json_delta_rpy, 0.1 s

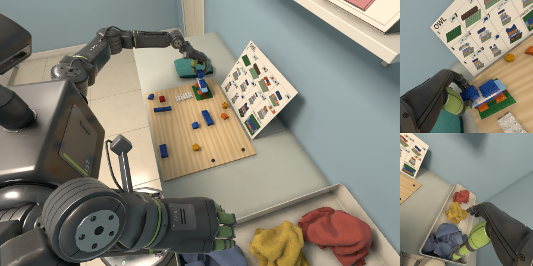R 370 -260 414, 0 0 -100, 100 0 0, 96, tips 15 -12 123, 21 106 124, 4 106 125, -13 107 122, -28 104 102. L 510 574 130, 0 0 -100, -99 -10 0, 26, tips 14 -28 124, 23 -69 125, 6 -69 125, -11 -43 56, -22 -42 51. Base. Camera 377 -349 820, 7 59 -80, 99 -16 -3

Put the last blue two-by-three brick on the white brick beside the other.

{"left": {"grip": 0.11}}
